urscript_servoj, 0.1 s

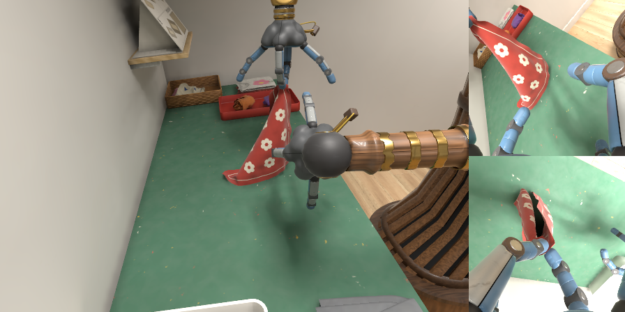R joints 25 93 -103 98 90 -69 7, 687 12 317, 6 13 -99, 41 90 14, 0, tips 0 -10 179, 141 0 160, -1 9 176, -140 0 160. L joints 58 47 -73 73 104 -91 -1, 672 241 210, -13 -86 -50, -99 15 0, 90, tips 0 55 179, 139 0 161, 0 -55 179, -140 0 160. Torso joints 481. Base. Camera 867 926 644, 0 -85 -52, -99 7 -10
servoj([0.4414, 1.6244, -1.7959, 1.7106, 1.5705, -1.1993, 0.1213]) # right
rq_move(255) # right
set_thumb([0.000, -0.010, 0.179]) # right
set_index([0.141, 0.000, 0.160]) # right
set_middle([-0.001, 0.009, 0.176]) # right
set_ring([-0.140, 0.000, 0.160]) # right
servoj([1.0186, 0.8185, -1.2655, 1.2711, 1.8170, -1.5925, -0.0089]) # left
rq_move(138) # left
set_thumb([0.000, 0.055, 0.179]) # left
set_index([0.139, 0.000, 0.161]) # left
set_middle([0.000, -0.055, 0.179]) # left
set_ring([-0.140, 0.000, 0.160]) # left
set_torso([0.481])
set_base([0.000, 0.000, 0.0000])

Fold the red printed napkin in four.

rq_move(254) # right
set_thumb([0.000, -0.006, 0.176]) # right
set_middle([0.000, -0.001, 0.171]) # right
servoj([1.0174, 0.8180, -1.2654, 1.2708, 1.8164, -1.5915, -0.0087]) # left
set_index([0.140, 0.000, 0.160]) # left
set_middle([0.000, -0.054, 0.179]) # left
set_base([0.000, 0.000, 0.0001])
